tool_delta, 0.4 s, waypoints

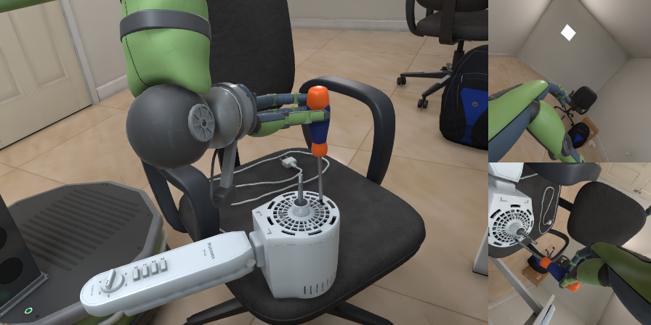R 83 222 493, 92 15 36, -39 24 89, 21, tips 25 49 146, 22 87 145, 5 82 147. L -295 -27 1281, 96 27 -11, -15 12 -98, 118, tips 15 27 141, 23 -110 144, 6 -110 144. Camera 987, -5 52 86, 100 10 0

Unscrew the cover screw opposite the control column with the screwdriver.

R497500503508504500485t502540485i501477496m501484495 L500500501500500500500
